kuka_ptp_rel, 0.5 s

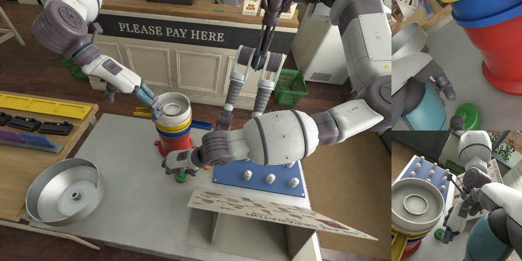R joints 129 60 -116 93 -46 63 108, 684 -303 300, -2 0 -100, -1 100 0, 119, tips 22 -26 145, 30 146 143, 6 142 148. L joints 93 21 -97 82 85 -38 -18, 711 -139 40, 0 0 -100, -24 97 0, 16, tips 24 -33 133, 26 -83 135, 8 -54 93. Torso joints 486. Camera 1017 26 712, -60 -22 -77, -37 93 3

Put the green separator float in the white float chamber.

R: PTP_REL {A1 -2.94, A2 -1.88, A3 -2.10, A4 -9.72, A5 0.01, A6 -9.79, A7 8.42}
R: SET_thumb({thumb_x 0.0, thumb_y 0.9, thumb_z -0.7})
R: SET_index({index_x 0.0, index_y -2.8, index_z 1.8})
L: PTP_REL {A1 0.01, A2 0.00, A3 -0.02, A4 0.04, A5 -0.05, A6 0.01, A7 0.07}
L: GRIP(16.1)
